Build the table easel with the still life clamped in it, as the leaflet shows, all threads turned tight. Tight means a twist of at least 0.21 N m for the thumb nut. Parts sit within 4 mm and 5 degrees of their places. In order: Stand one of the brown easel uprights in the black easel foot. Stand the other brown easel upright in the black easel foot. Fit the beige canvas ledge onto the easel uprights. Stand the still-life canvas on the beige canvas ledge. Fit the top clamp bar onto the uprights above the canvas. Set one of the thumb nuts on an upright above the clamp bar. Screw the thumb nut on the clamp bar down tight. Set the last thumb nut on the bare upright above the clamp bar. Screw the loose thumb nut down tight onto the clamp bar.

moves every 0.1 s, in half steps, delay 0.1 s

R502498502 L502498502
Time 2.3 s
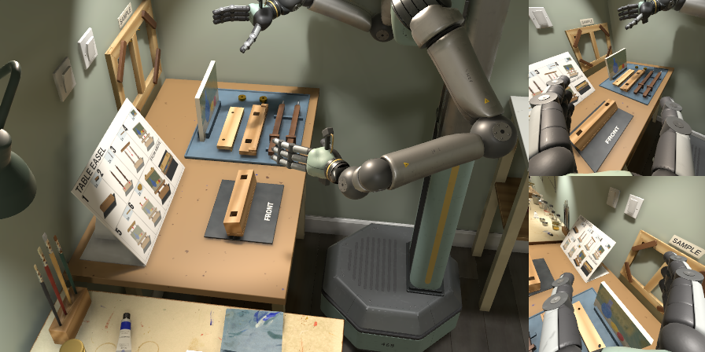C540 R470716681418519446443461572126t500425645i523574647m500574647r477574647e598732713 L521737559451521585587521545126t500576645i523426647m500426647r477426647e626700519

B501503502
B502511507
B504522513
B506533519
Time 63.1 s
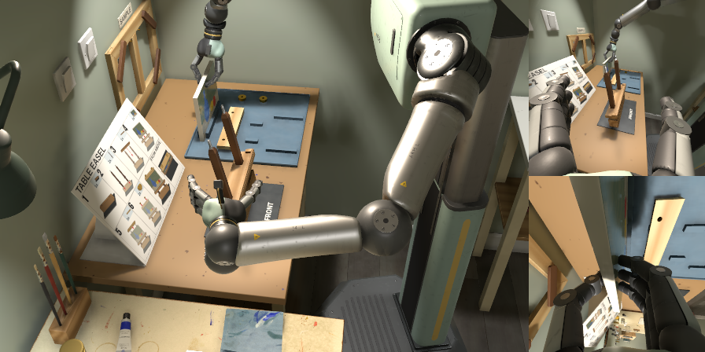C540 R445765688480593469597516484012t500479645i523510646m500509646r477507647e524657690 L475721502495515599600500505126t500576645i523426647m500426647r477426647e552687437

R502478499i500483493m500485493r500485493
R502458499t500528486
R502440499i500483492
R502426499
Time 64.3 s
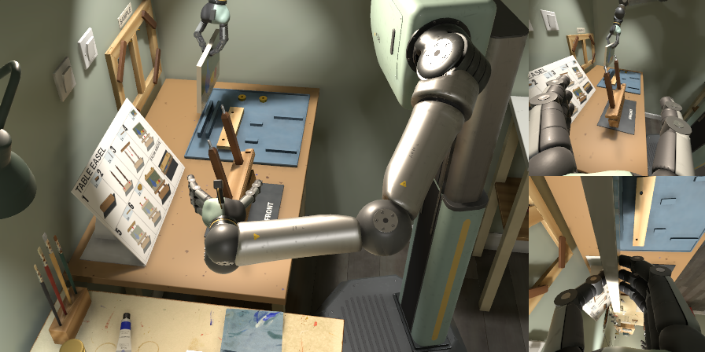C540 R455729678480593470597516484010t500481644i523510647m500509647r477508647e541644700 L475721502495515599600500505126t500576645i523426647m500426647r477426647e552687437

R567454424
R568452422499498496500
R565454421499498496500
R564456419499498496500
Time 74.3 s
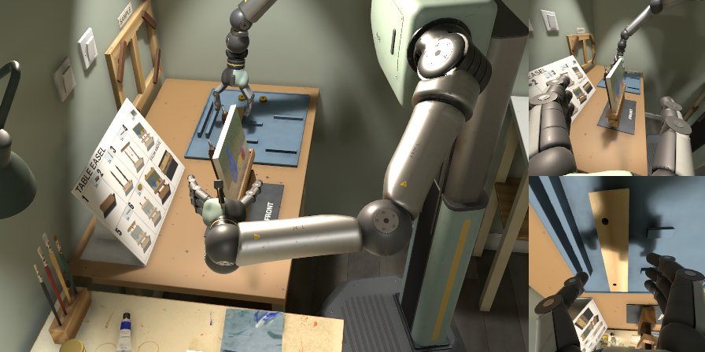C540 R467786676488596476598508484086t500447645i523550647m500550647r477550647e530662693 L475721502495515599600500505126t500576645i523426647m500426647r477426647e552687437

hold
hold
R502498496
hold
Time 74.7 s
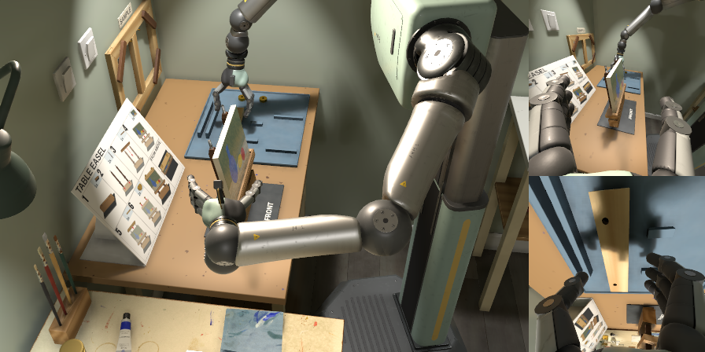C540 R467786676488596476598508484086t500447645i523550647m500550647r477550647e530662693 L475721502495515599600500505126t500576645i523426647m500426647r477426647e552687437

hold
hold
R499510496t500504500i500497500m500497500r500497500
R496524493t500505500i500495500m500495500r500496500
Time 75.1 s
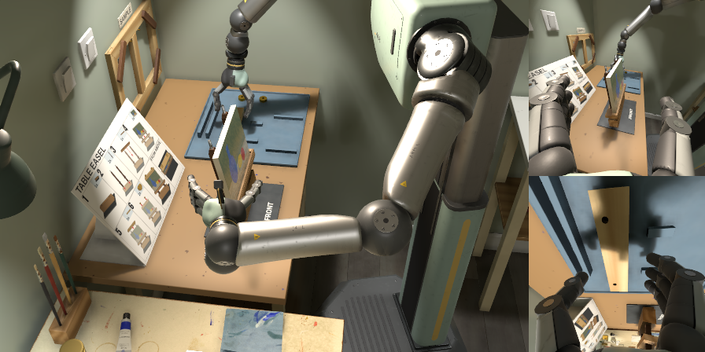C540 R467786676488596476598508484086t500447645i523550647m500550647r477550647e530662693 L475721502495515599600500505126t500576645i523426647m500426647r477426647e552687437

R494530492t500505500
R497530492i500495500m500495500r500496500
R497526492500502500500i500495500m500495500r500496500
R500524493t500502500i500495500m500495500r500496500
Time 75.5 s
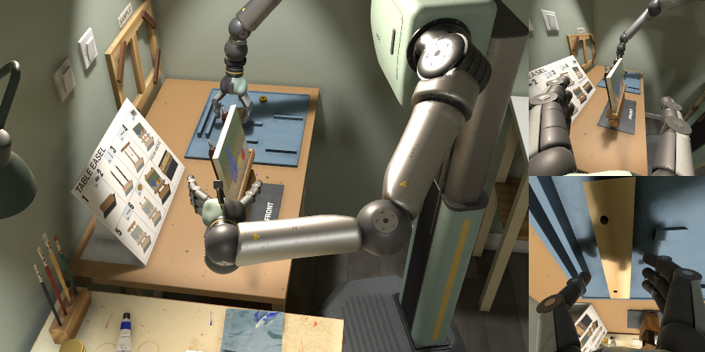C540 R466793674488596476598508484076t500452645i523545647m500545647r477546647e527666690 L475721502495515599600500505126t500576645i523426647m500426647r477426647e552687437

R500520493t500503500i500495500m500495500r500495500
R498518494t500504500i500495500m500495500r500495500
R498518494t500504500i500495500m500495500r500495500
R502516496t500505500i500495500m500495500r500495500
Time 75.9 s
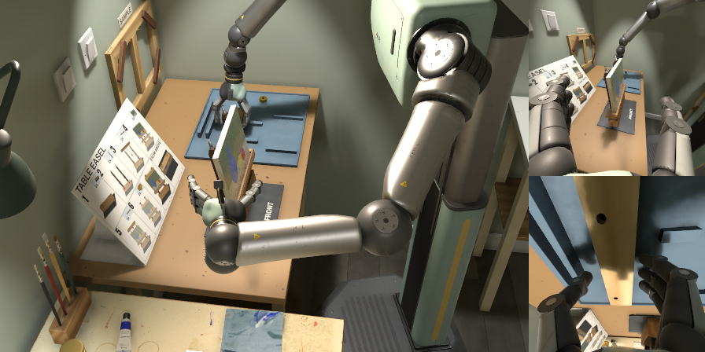C540 R465798673488596476598508483067t500455645i523539647m500539647r477540647e525670687 L475721502495515599600500505126t500576645i523426647m500426647r477426647e552687437

R501508497t500505500i500495500m500495500r500495500
Rt500505500i500495500m500495500r500495500
Rt500505500i500495500m500495500r500495500
Rt500505500i500495500m500495500r500495500
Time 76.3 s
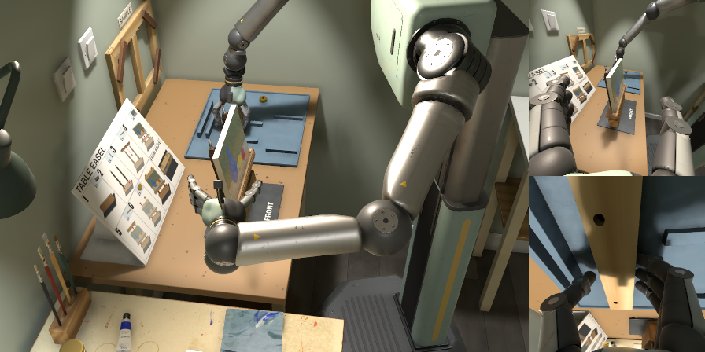C540 R464800672488596476598508483056t500460645i523534647m500534647r477535647e524672686 L475721502495515599600500505126t500576645i523426647m500426647r477426647e552687437

Rt500505500i500495500m500495500r500494500
Rt500505500i500498500m500495500r500494500
Rt500505500i500500499m500500499r500494500
Rt500505499i500496499m500497499r500497499
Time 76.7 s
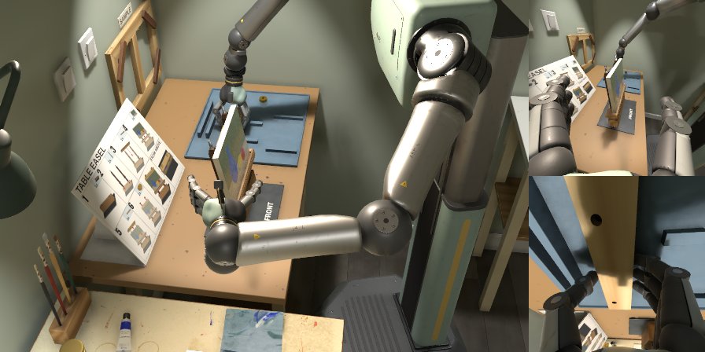C540 R465800672488596476598508483049t500464645i523531647m500530647r477530647e524672686 L475721502495515599600500505126t500576645i523426647m500426647r477426647e552687437

Rt500517496i500489498m500490498r500491498
R502498499t500528491i500483496m500483496r500485495
Rt500531490i500482496m500482496r500482495
Rt500531489i500481495m500482495r500482495
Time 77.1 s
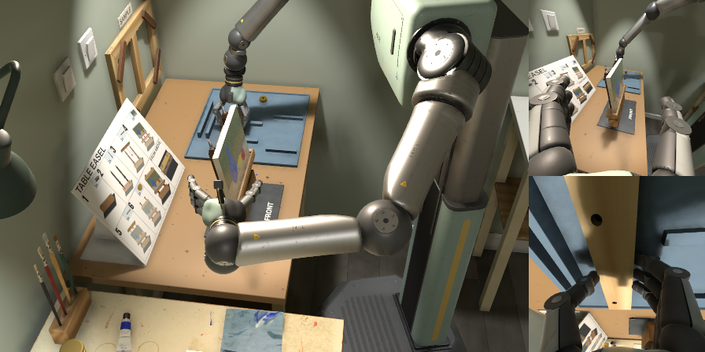C540 R465800672488596476598508483046t500466644i523530647m500529646r477529647e524672686 L475721502495515599600500505126t500576645i523426647m500426647r477426647e552687437

R502494499m500482495
R502476499
R502454499r500482495
R502432499
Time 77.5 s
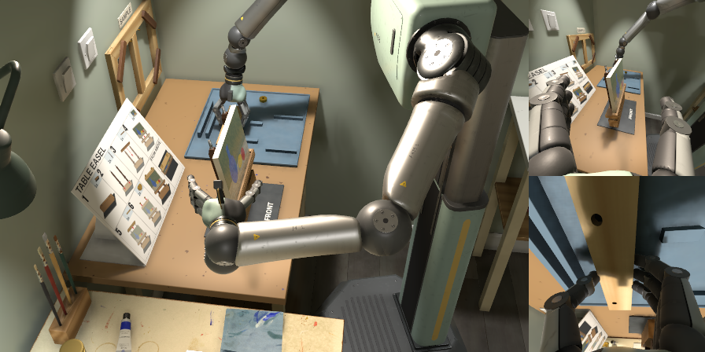C540 R465797672488596476598508483045t500466644i523529647m500529646r477529647e525670687 L475721502495515599600500505126t500576645i523426647m500426647r477426647e552687437

R503414498
R502400489e520442527
R501392476499500498500
R500396460499500496500
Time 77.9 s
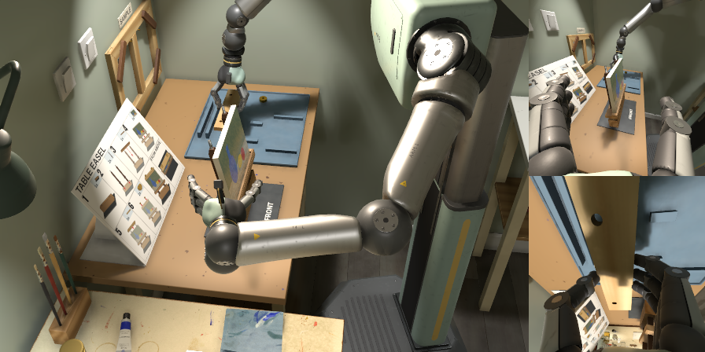C540 R465778671488596476598508483045t500466644i523529647m500529646r477529647e530659694 L475721502495515599600500505126t500576645i523426647m500426647r477426647e552687437

R499400448
R500402442499500496500
R500400442498500494500
R499402441
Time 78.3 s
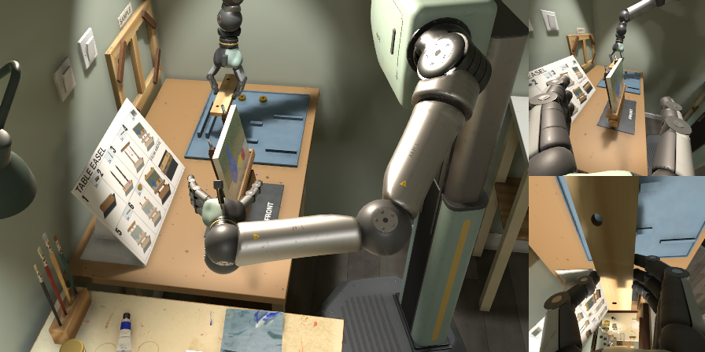C540 R464756660490597476598506483045t500466644i523529647m500529646r477529647e535651697 L475721502495515599600500505126t500576645i523426647m500426647r477426647e552687438

R498400439499498496500
R500402438499498496500
R500404435498500494500e475464483
R500408431498500494500
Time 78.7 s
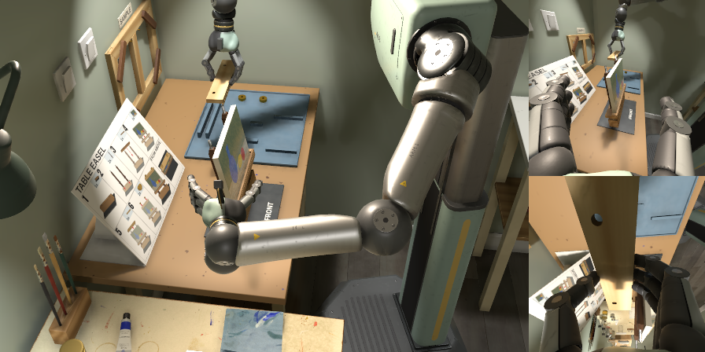C540 R464735647493597475599503484045t500466644i523529647m500529646r477529647e534645697 L475721502495515599600500505126t500576645i523426647m500426647r477426647e552687438

R500412428499500496500
R500416421498500494500
R500420416498498494500
R499428412498498494500e452448453
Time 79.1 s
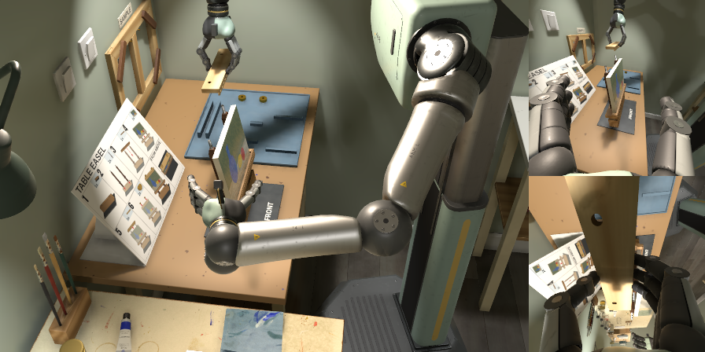C540 R464716631497597475599499483045t500466644i523529647m500529646r477529647e527638692 L475721502495515599600500505126t500576645i523426647m500426647r477426647e552687437

R500434409498500494500e454434444
R500440402498500494500e451440437
R500458399500500493500e449460433
R499476393498500494500e444476427
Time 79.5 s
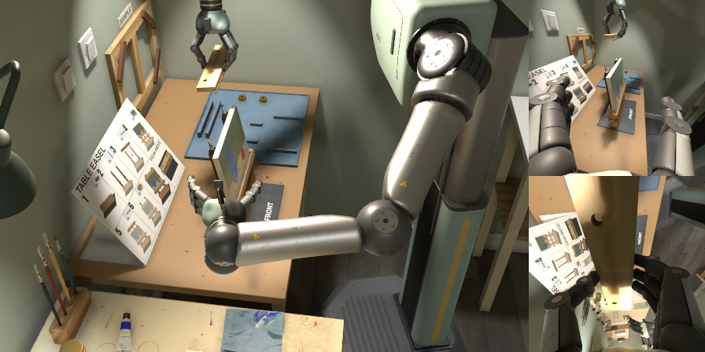C540 R463703610501597474599494484045t500466644i523529647m500529646r477529647e518626681 L475721502495515599600500505126t500576645i523426647m500426647r477426647e552687437

R499494393498500494500e445488424
R499508393498500494500
R501520396498498494500
R506538419
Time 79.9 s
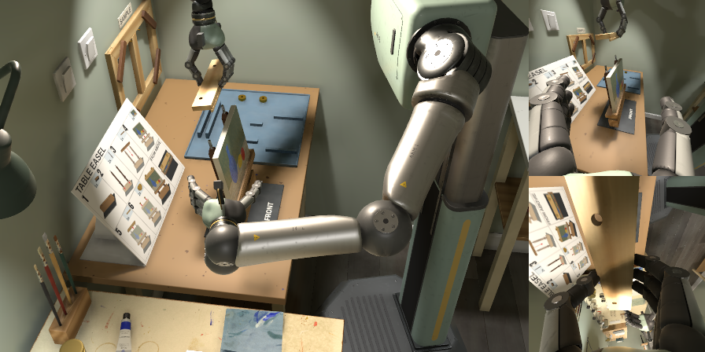C540 R463703586506596474598489484045t500466644i523529647m500529646r477529647e506622665 L475721502495515599600500505126t500576645i523426647m500426647r477426647e552687437

R511550447498500497500
R512550478
R509542496
R507524503
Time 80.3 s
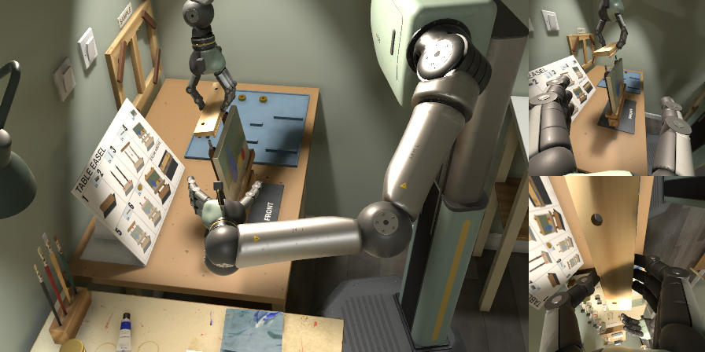C540 R464713575509596473598487484045t500466644i523529647m500529646r477529647e500628656 L475721502495515599600500505126t500576645i523426647m500426647r477426647e552687437

hold
hold
hold
hold
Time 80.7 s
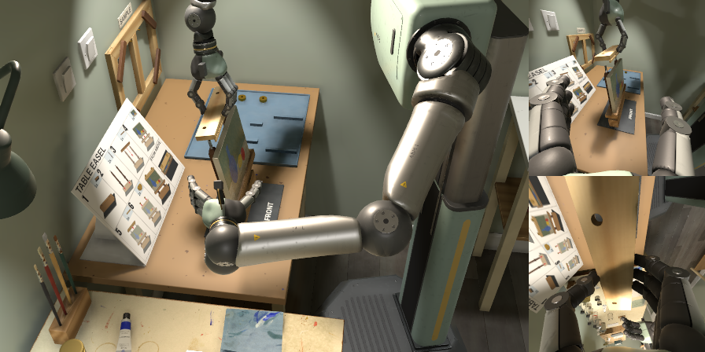C540 R464715576509596473598487484045t500466644i523529647m500529646r477529647e499630656 L475721502495515599600500505126t500576645i523426647m500426647r477426647e552687437

hold
R503498505
hold
R503498505
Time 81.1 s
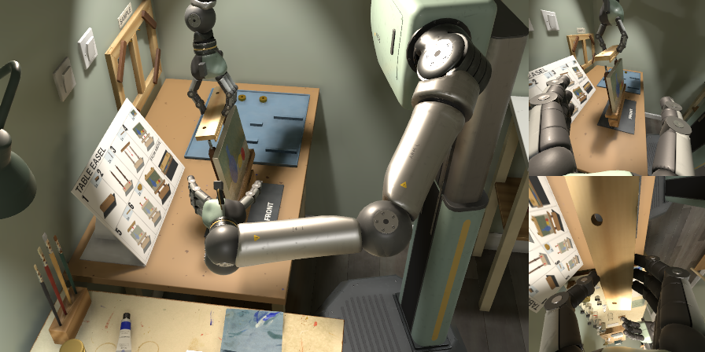C540 R464715576508596473598487484045t500466644i523529647m500529646r477529647e500630656 L475721502495515599600500505126t500576645i523426647m500426647r477426647e552687437

hold
hold
hold
R504502502
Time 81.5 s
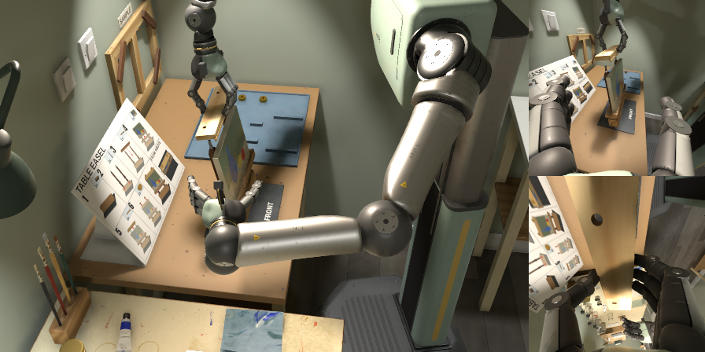C540 R464715576508596473598487484045t500466644i523529647m500529646r477529647e500630656 L475721502495515599600500505126t500576645i523426647m500426647r477426647e552687437

R506508501501500502500
R506510501
R506508501
R507508503500502500500
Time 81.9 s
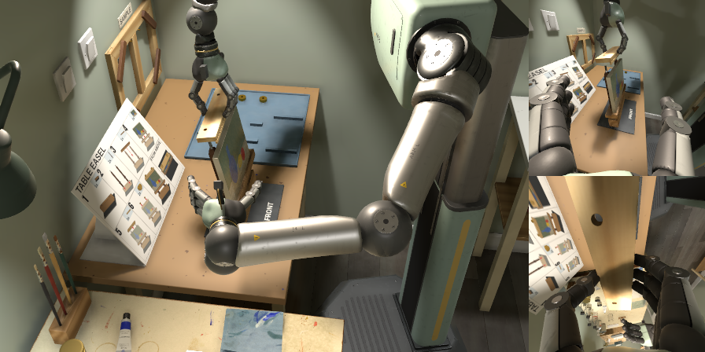C540 R465717576508596473598488484045t500466644i523529647m500529646r477529647e499630656 L475721502495515599600500505126t500576645i523426647m500426647r477426647e552687437

R507510503
R506510501499502503500
R506510501
R504508502e497500492
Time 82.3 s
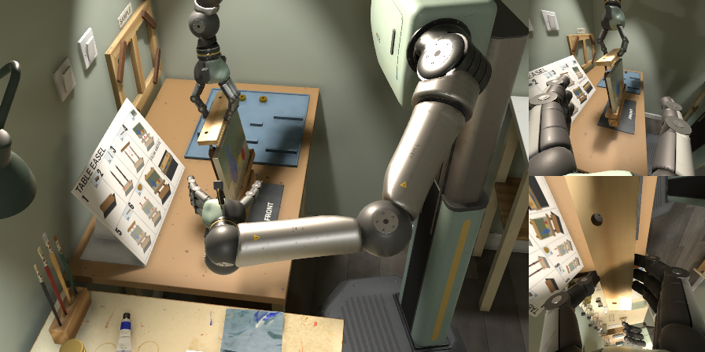C540 R466720576507596473598489483045t500466644i523529647m500529646r477529647e499632657 L475721502495515599600500505126t500576645i523426647m500426647r477426647e552687437

R504508502
R506508501
R507510503
R504510502
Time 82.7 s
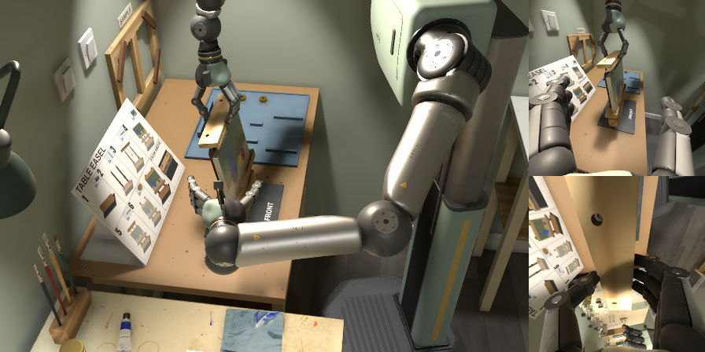C540 R466722576506596473598489483045t500466644i523529647m500529646r477529647e499632657 L475721502495515599600500505126t500576645i523426647m500426647r477426647e552687437

R504510502
R506510501
R506508501
R504508502
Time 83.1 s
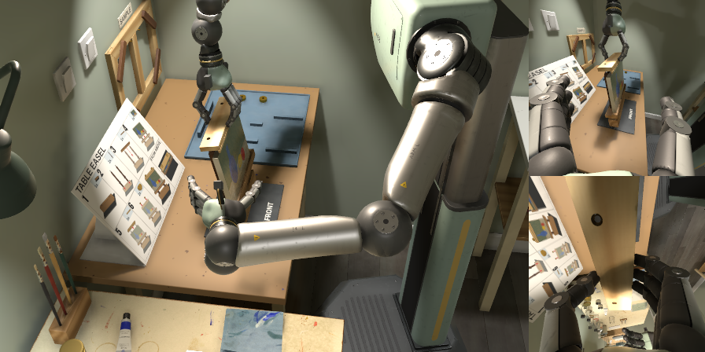C540 R467725576507596473598489483045t500466644i523529647m500529646r477529647e499634657 L475721502495515599600500505126t500576645i523426647m500426647r477426647e552687437

R504510502
R506510501
R506508501
R506508501
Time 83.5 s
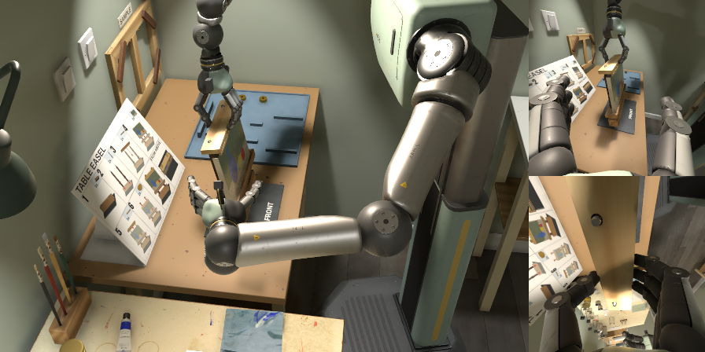C540 R467727576506596473598489483045t500466644i523529647m500529646r477529647e499635657 L475721502495515599600500505126t500576645i523426647m500426647r477426647e552687437

R504510502
R504510502
R504508502
R504498502
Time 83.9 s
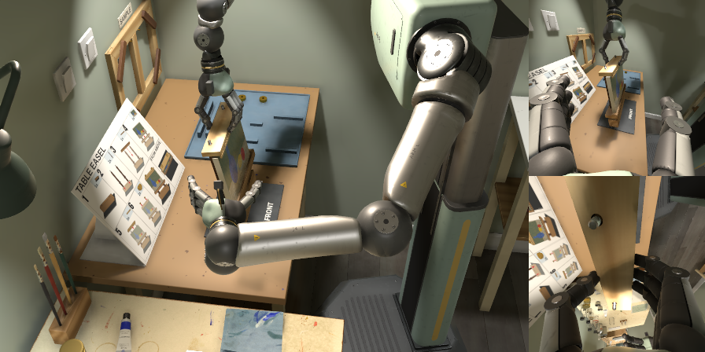C540 R467729576506596473598489483045t500467644i523529646m500529646r477529647e499636657 L475721502495515599600500505126t500576645i523426647m500426647r477426647e552687437

hold
hold
R501498502
hold
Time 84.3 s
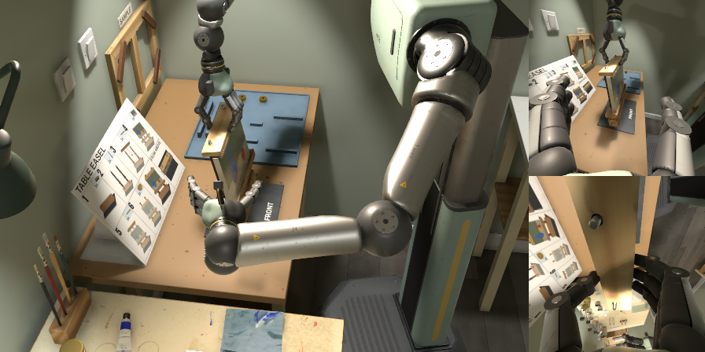C540 R467729576506596473598489483045t500467644i523529647m500529646r477529647e499636657 L475721502495515599600500505126t500576645i523426647m500426647r477426647e552687437

hold
Rt500527492i500486498m500483496r500484496
Rt500512500i500499501m500495501r500499501
Rt500492506i500528504m500512504r500536502
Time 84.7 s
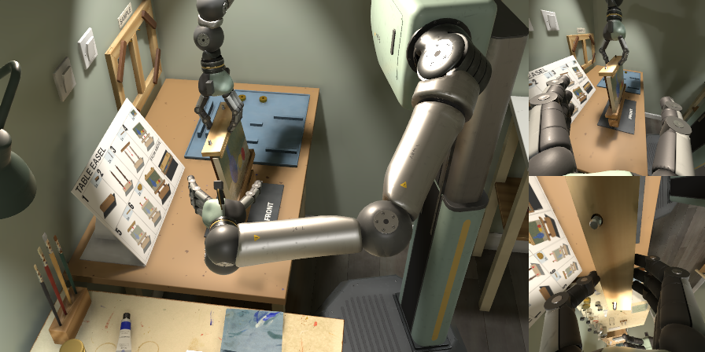C540 R467729576506596473598489483045t500467644i523530647m500529647r477529647e499636657 L475721502495515599600500505126t500576645i523426647m500426647r477426647e552687437

Rt500467504i500555494m500532503r500556494
Rt500461500i500565482m500537499r500557487
Rt500468497i500546479r500541481
Rt500481495m500517496
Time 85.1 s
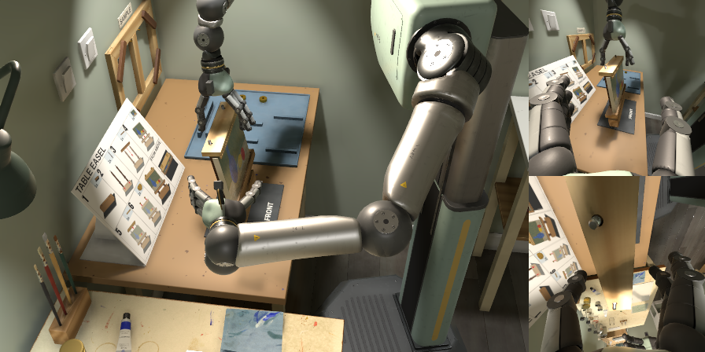C540 R467729576506596473598489483106t500438649i523589640m500562650r477586642e499636657 L475721502495515599600500505126t500576645i523426647m500426647r477426647e552687437

Ri500508493r500511491
Rt500494498i500504496r500506495
R501492502t500499498i500504496m500498499
R499474503t500505499m500494499
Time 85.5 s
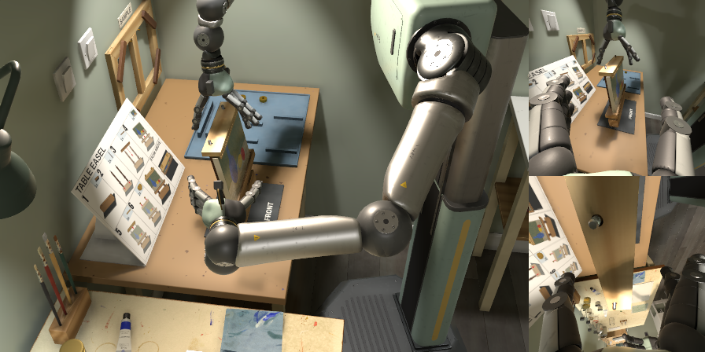C540 R467729576507596473598489483126t500425646i523599633m500573647r477602630e499636657 L475721502495515599600500505126t500576645i523426647m500426647r477426647e552687437

R495454503t500509499m500491499
R492438506t500510500m500491500
R493442519502498499500t500510500m500490500
R501464549503496501500t500508500m500490500
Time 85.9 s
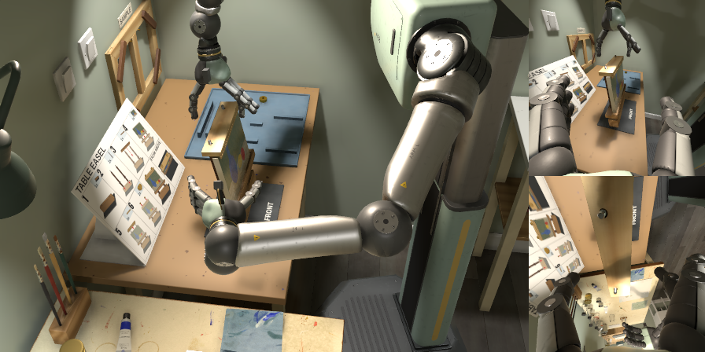C540 R465718577506596473598489483110t500435645i523598633m500562647r477603629e500632658 L475721502495515599600500505126t500576645i523426647m500426647r477426647e552687437

R511494579504496502500t500507500m500489500
R520522595504496502500t500506499m500489500
R522538603506494501500t500506499m500488500e534512559
R522544603506494501500t500507500m500495500e535510553
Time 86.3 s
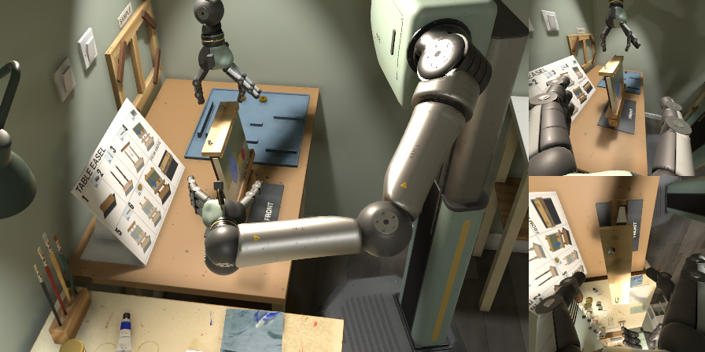C540 R468719594506597476599490486088t500444645i523598633m500549647r477603629e505631667 L475721502495515599600500505126t500576645i523426647m500426647r477426647e552687437

R523544600504494502500t500508500m500495500
R523542597507494503500t500509500m500496500
R523542597507496503500t500509500
R522542598507496503500t500503500i500504497m500490499r500499501
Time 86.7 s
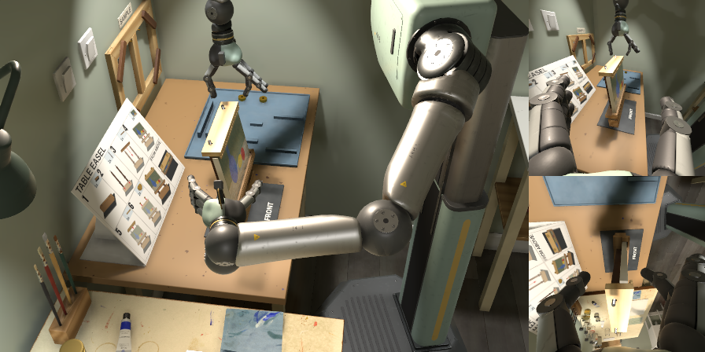C540 R472729615505598481599493490073t500452645i523598633m500543647r477603629e514634680 L475721502495515599600500505126t500576645i523426647m500426647r477426647e552687437

R523542600507494503500t500497500i500504496m500499500r500499500
R525542599506494501500t500499500r500500499
R523544597504496502500t500503500r500501499e546516537
R522544598505496504500t500505500
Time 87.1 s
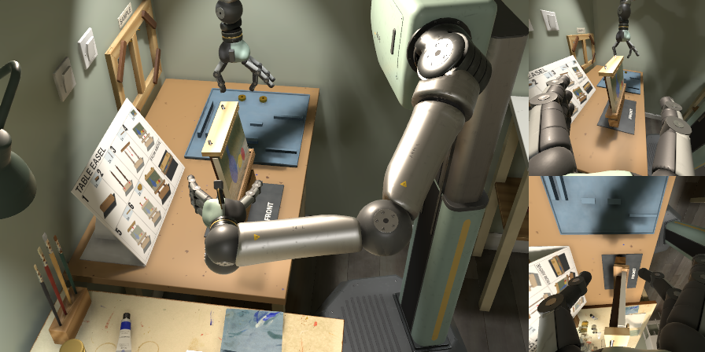C540 R477738637505599485600494494070t500452645i523601630m500540646r477602629e525639691 L475721502495515599600500505126t500576645i523426647m500426647r477426647e552687437

R522542598507494503500t500503500m500495500
R522540596507494503500t500513499i500497502m500479497r500497503e542532527
R523542597507494503500t500502500i500501500m500501500r500500501e542530523
R523542597507494503500
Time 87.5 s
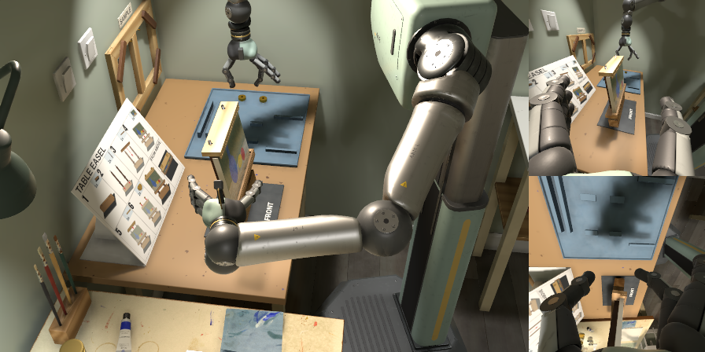C540 R481748659504599489600496498052t500460645i523601630m500530646r477602630e536644698 L475721502495515599600500505126t500576645i523426647m500426647r477426647e552687437

R521542597505496504500
R522542598505496504500
R525542599507494503500r500501499
R522540596507494503500
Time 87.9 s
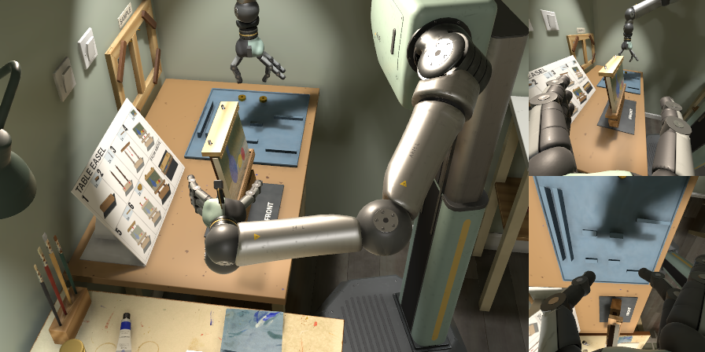C540 R485758680502600493600498502064t500458645i523603629m500540647r477601630e545649702 L475721502495515599600500505126t500576645i523426647m500426647r477426647e552687438

R521540597507496503500
R522540596507496503500
R524542594507494503500
R523546593505494504500
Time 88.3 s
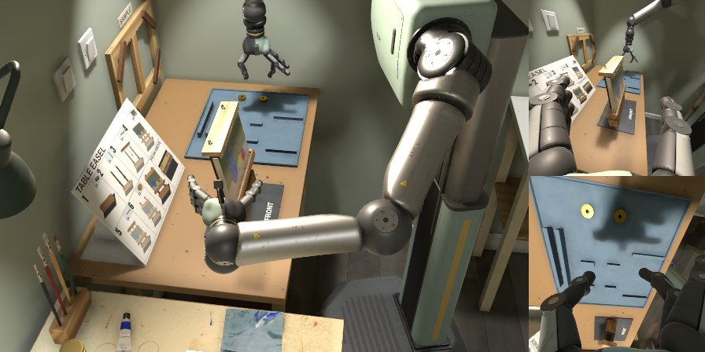C540 R490767702501600497600499506065t500458645i523603629m500540647r477601630e549651704 L475721502495515599600500505126t500576645i523426647m500426647r477426647e552687438

R518552582505494504500e488520493
R513562556e478532488
R509564532504498502500e470534487
R503554512e468526485
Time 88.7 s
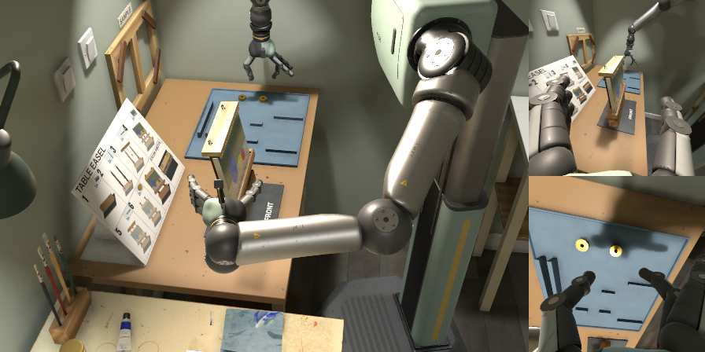C540 R493780717500600499600500509065t500458645i523603629m500540647r477601630e547656703 L475721502495515599600500505126t500576645i523426647m500426647r477426647e552687438

R501536502
R503514498
hold
R503496498
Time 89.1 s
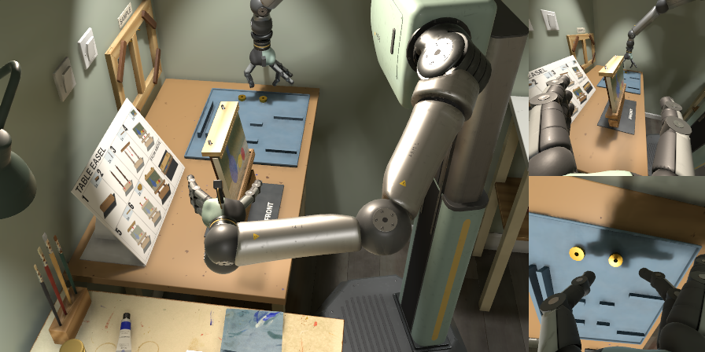C540 R493787718499600500600501509065t500458645i523603629m500540647r477601630e543660700 L475721502495515599600500505126t500576645i523426647m500426647r477426647e552687438

hold
hold
hold
R501498497
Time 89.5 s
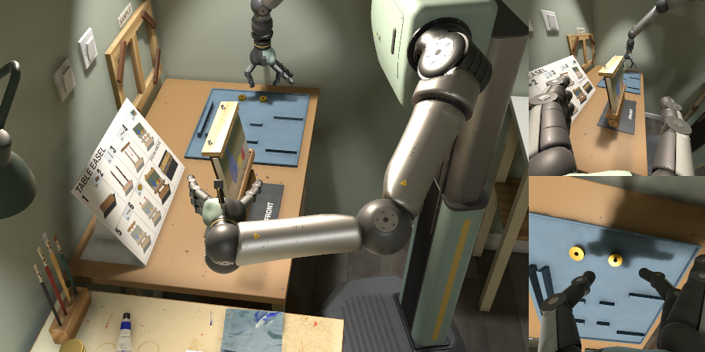C540 R493787718499600500600501509065t500458645i523603629m500540647r477601630e543660701 L475721502495515599600500505126t500576645i523426647m500426647r477426647e552687438

hold
R502496496
hold
hold
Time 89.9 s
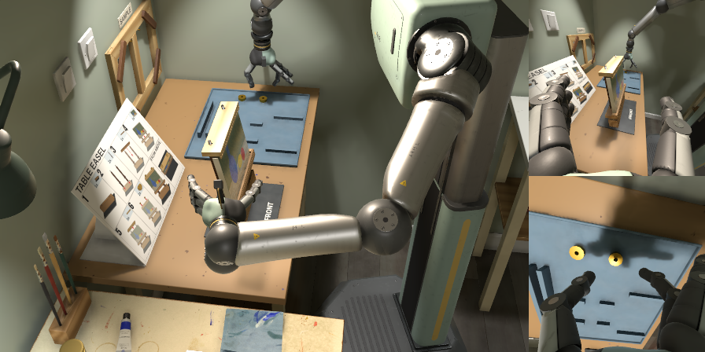C540 R493787718499600500600501509065t500458645i523603629m500540647r477601630e543659701 L475721502495515599600500505126t500576645i523426647m500426647r477426647e552687438

R500512500t500501500m500499500
R500528500t500504500m500495500
R502534499t500505500
R500532500t500505500m500495500
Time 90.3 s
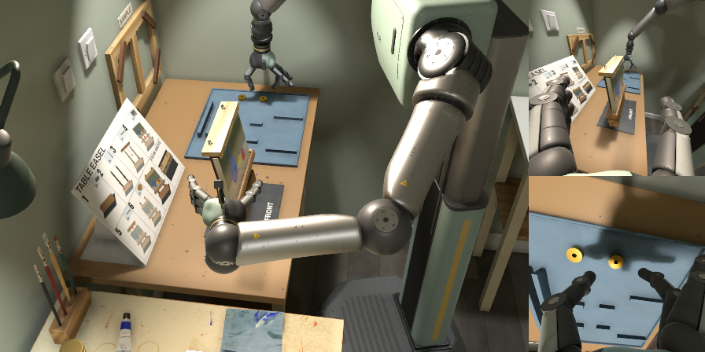C540 R493791718499600500600501509061t500460645i523603629m500538647r477601630e541661699 L475721502495515599600500505126t500576645i523426647m500426647r477426647e552687438

R502530499t500505500m500495500
R503526498t500505500m500495500
R502522499t500505500m500495500
R500520500t500505500m500495500
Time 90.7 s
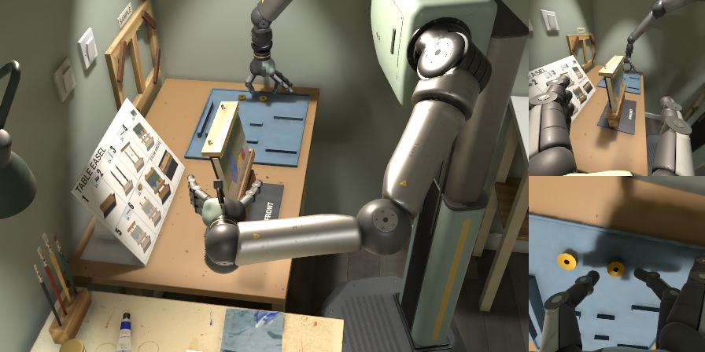C540 R493798718499600500600501509050t500465645i523603629m500533647r477601630e538666697 L475721502495515599600500505126t500576645i523426647m500426647r477426647e552687438

R501520497t500505500m500495500
R502516499t500506500m500495500
R503510498t500506500m500495500
Rt500506500m500495500
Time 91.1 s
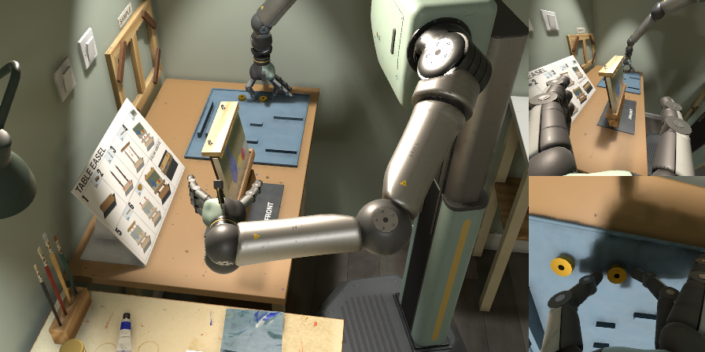C540 R492802718499600500600501509039t500471645i523603629m500527647r477601630e536670695 L475721502495515599600500505126t500576645i523426647m500426647r477426647e552687438

Rt500506500m500495500
Rt500506500m500495500
Rt500506500m500495500
Rt500506500m500495500
